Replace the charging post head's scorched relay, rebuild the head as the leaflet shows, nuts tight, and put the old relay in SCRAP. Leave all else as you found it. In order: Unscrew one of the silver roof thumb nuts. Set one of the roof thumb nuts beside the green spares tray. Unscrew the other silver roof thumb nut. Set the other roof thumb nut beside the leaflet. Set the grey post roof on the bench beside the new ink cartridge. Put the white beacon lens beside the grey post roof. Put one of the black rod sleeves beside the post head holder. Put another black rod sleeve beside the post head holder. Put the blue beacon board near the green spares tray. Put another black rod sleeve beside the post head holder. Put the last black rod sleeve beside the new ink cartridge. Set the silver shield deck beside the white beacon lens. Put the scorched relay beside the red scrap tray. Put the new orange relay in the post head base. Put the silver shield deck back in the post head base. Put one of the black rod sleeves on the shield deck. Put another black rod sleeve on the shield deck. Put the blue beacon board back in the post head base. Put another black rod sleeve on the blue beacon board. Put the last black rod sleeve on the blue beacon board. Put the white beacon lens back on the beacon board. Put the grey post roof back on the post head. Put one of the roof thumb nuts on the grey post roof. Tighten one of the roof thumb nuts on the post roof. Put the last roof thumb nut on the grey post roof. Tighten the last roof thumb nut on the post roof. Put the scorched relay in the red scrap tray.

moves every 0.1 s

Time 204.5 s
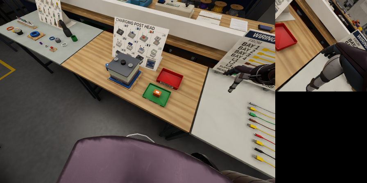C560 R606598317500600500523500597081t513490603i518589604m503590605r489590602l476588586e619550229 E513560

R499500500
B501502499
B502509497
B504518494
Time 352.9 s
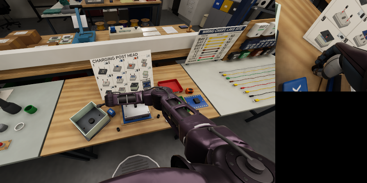C551 R458656344500600499478501598013t512524605i520547606m506551606r492534555l482533550e528591311 E487552

Rt501511497i499498498m499496498r500500499l500500499
R500499499t501514496i499497498m499494498r500500497l501500498
R500491499t501510497m500495498
R500481499t501510497i499495498l501500498
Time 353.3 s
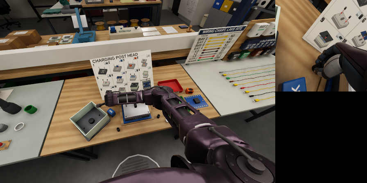C551 R458653344500600499478501598010t513527604i520548605m505551606r492534553l483533548e528590311 E487552

R503469497500496500500m500494497r500500498l501500498e511482511
R507460495500492500500r500500498e519475514
R513454493500490500500t501511497i499495498r500500498l500500498e525467516
R518453490500490500500t501512496i499494498m500493497r500500498l500500498e528457516
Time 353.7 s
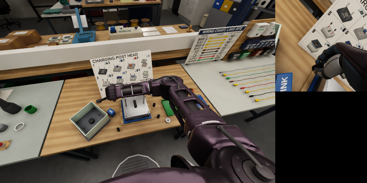C551 R462636342500600500468500595010t513527604i520547605m505550605r492534551l483533546e536581316 E487552

R522455487500490500500t501514496i498493498r500500498e529451514
R525457485499490499500r500500498l500501498e530451509
R528459483499489499500m500492497r500501498e536458503
R530464482499490500500i499493497e539467498
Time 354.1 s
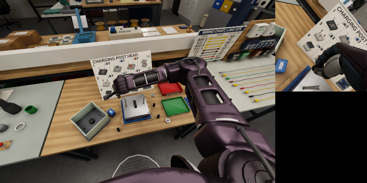C551 R474619336500600500454500589010t513527604i519547605m505550605r492534548l482534544e549562320 E487551

R528479484499491500500e534481495
R522493487499493499500e528495494
R512498492499496499500e515499496
Rt500512496i499495498m499494497r499501499l500501499e504498499
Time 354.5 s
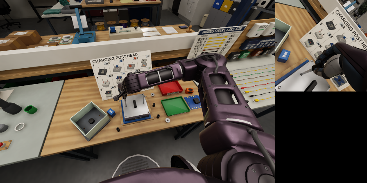C551 R482615332500600500447501585010t513526604i520547605m506550605r492534548l482534544e560557318 E487551

Rt500510497i499496499m499495498
hold
R499500499r500501499
R499501499502500498500i498495498m500494497
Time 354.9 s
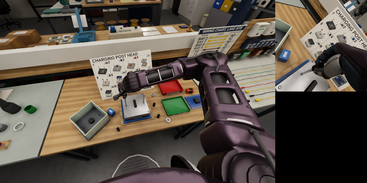C551 R482614332501600500447501585010t512527604i520547605m505551605r491536547l482535543e561555318 E487552

R498503499503500497500
R498505499
R499507500501500499500t501511497
R500508499
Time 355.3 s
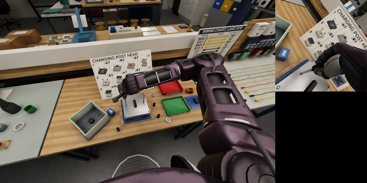C551 R481617332503600502446500584010t513526604i519547605m505550605r492536547l482535543e559557319 E487552

R500510499
R499516499t500510497m500495498
R499523499
R499526499
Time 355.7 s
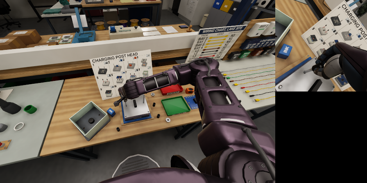C551 R482623332504600502447500584010t512526604i519547605m505550605r492536547l482535543e558561319 E487552

R499526499
R499527500e497514498
R499526499
R499520499
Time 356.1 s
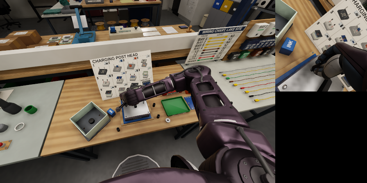C551 R481637332504600502446500584010t512526604i519547605m505550605r492536547l482535543e557569318 E487552

R499514499
R500506499
hold
Rt501512496
R499501500t501513496i499495498m500493497
